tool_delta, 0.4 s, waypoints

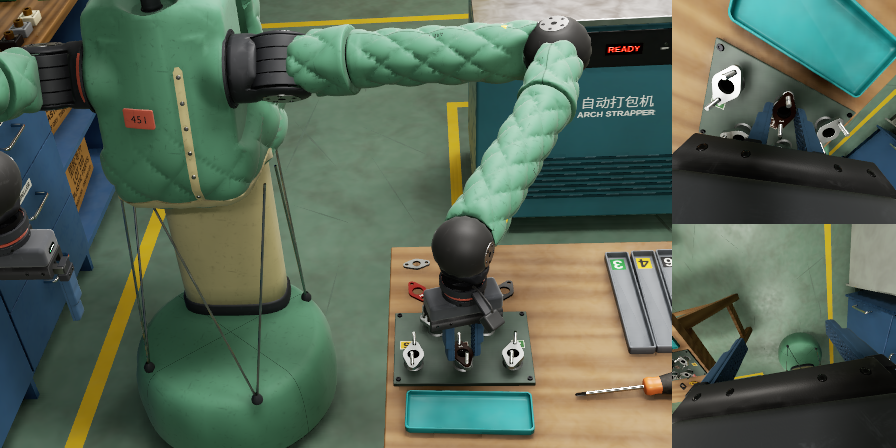R -476 802 893, 0 100 0, -100 0 7, 110. L 109 1047 1011, 0 100 0, -98 0 -18, 31. Camera 1889, -5 61 79, 100 9 0

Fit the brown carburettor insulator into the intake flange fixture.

R500500500500500500500 L500500500500500500515
